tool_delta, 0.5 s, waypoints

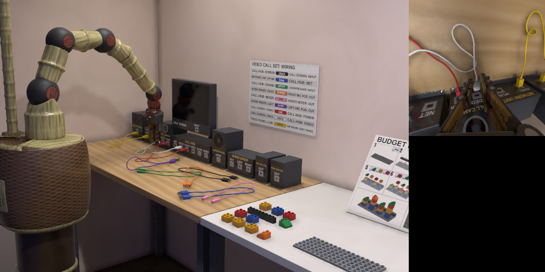R -259 597 2627, -2 94 34, -62 -28 73, 19. Base. Camera 1451, 0 21 98, 100 0 0

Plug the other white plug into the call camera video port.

R487501502500503501481 B500500500
